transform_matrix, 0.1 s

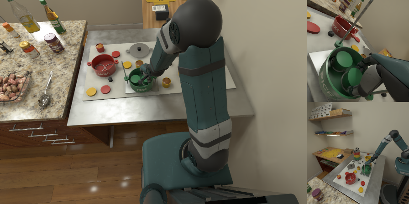R 537 170 69, 3 -3 -100, 93 36 2, 53, tips 14 12 124, 24 80 125, 6 81 125. Base. Head -4 62. Camera 4 168 764, 46 -3 -88, -7 -100 0
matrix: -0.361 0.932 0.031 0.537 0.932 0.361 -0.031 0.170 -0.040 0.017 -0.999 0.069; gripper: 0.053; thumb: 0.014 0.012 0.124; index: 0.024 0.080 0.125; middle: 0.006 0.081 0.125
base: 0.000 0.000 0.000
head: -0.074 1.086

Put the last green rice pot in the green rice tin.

matrix: -0.361 0.932 0.031 0.537 0.932 0.362 -0.031 0.171 -0.040 0.018 -0.999 0.069; gripper: 0.038; thumb: 0.015 0.018 0.123; index: 0.024 0.078 0.125; middle: 0.006 0.077 0.125
